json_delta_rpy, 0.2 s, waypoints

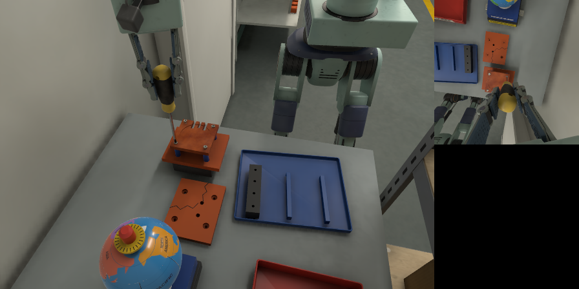R 483 -414 261, 1 -1 -100, 32 -95 1, 32. Base. Camera 902 -241 589, -65 -12 -75, -14 99 -3

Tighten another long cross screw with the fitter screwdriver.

{"arm": {"position": {"x": 1.2, "y": -1.9, "z": -2.0}, "rotation": {"roll": 0.0, "pitch": 0.0, "yaw": -26.5}, "grip": 0.17}, "base": {"forward": -0.1, "left": 0.0, "turn_left": 0.0}}
